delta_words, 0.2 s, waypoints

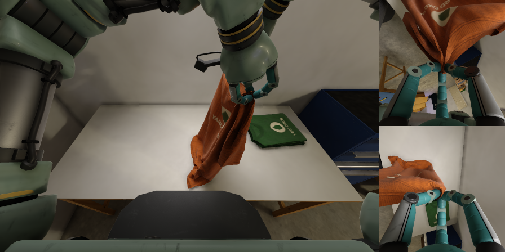R 152 184 459, -24 91 34, 48 -19 85, 1, tips 0 -12 145, 3 4 142, -7 3 143. L 153 183 266, 49 85 21, -15 -15 98, 3, tips 0 11 144, 9 -2 143, -7 -3 143. Base. Head 0 48. Camera 1542, 0 75 67, 100 0 0

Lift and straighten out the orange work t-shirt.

R right 24 down 23 tipnear 2 open 10t500519489i483488485m521488483 L right 25 down 22 tipnear 1 tipright 1 open 8t500482489i477510484m522512483 B500500500 E500500
